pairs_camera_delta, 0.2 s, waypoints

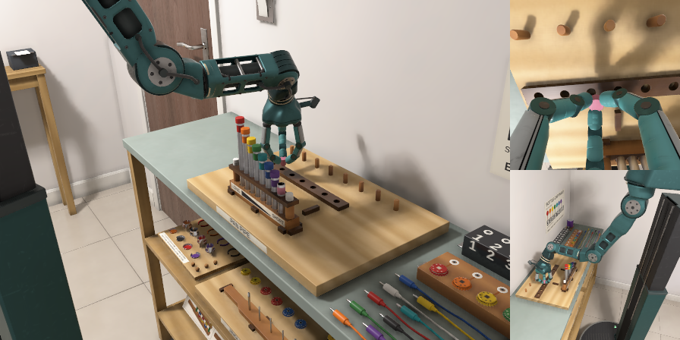R 67 -32 1209, 5 90 44, -4 44 -90, 11, tips 0 -12 151, 13 8 151, -12 7 151. Base. Camera 573, -5 -90 -44

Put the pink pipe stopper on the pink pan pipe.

position x=+5 y=-5 z=-43 rotation rx=+0.1 ry=+3.7 rz=+1.8 grip=+8 thumb thumb_x=+0 thumb_y=+25 thumb_z=-16 index index_x=-31 index_y=-18 index_z=-25 middle middle_x=+31 middle_y=-18 middle_z=-25 | base forward=+0 left=+0 turn_left=+0.0
